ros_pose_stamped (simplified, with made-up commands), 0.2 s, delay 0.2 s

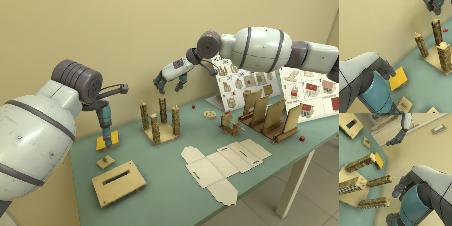R 924 -5 192, 54 -1 -84, 12 99 7, 43, tips 22 26 153, 30 90 155, 6 90 155. L 785 287 150, -1 0 -100, -100 5 1, 105, tips 21 5 153, 30 -120 154, 6 -121 154. Base. Camera 209 265 517, 81 -30 -51, -37 -93 -6
right_pose: {position: {x: 0.9238, y: -0.0052, z: 0.1920}, orientation: {x: 0.069, y: 0.958, z: 0.016, w: 0.279}}
right_gripper: {position: 0.0433}
right_thumb: {thumb_x: 0.0217, thumb_y: 0.0262, thumb_z: 0.1533}
right_index: {index_x: 0.0301, index_y: 0.0898, index_z: 0.1547}
right_middle: {middle_x: 0.0056, middle_y: 0.0900, middle_z: 0.1547}
left_pose: {position: {x: 0.7848, y: 0.2867, z: 0.1498}, orientation: {x: 0.688, y: -0.726, z: -0.004, w: 0.004}}
left_gripper: {position: 0.1051}
left_thumb: {thumb_x: 0.0210, thumb_y: 0.0048, thumb_z: 0.1532}
left_index: {index_x: 0.0298, index_y: -0.1202, index_z: 0.1543}
left_middle: {middle_x: 0.0059, middle_y: -0.1213, middle_z: 0.1544}
base: {forward: 0.0000, left: 0.0000, turn_left: 0.000}

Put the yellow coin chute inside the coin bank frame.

right_pose: {position: {x: 0.9082, y: -0.0413, z: 0.1951}, orientation: {x: 0.215, y: 0.949, z: 0.014, w: 0.228}}
right_gripper: {position: 0.0437}
right_thumb: {thumb_x: 0.0218, thumb_y: 0.0258, thumb_z: 0.1533}
left_pose: {position: {x: 0.8694, y: 0.2924, z: 0.1039}, orientation: {x: 0.681, y: -0.732, z: -0.001, w: -0.001}}
left_gripper: {position: 0.1062}
left_thumb: {thumb_x: 0.0209, thumb_y: 0.0058, thumb_z: 0.1529}
left_index: {index_x: 0.0298, index_y: -0.1212, index_z: 0.1549}
left_middle: {middle_x: 0.0059, middle_y: -0.1221, middle_z: 0.1544}
base: {forward: 0.0002, left: 0.0002, turn_left: 0.000}
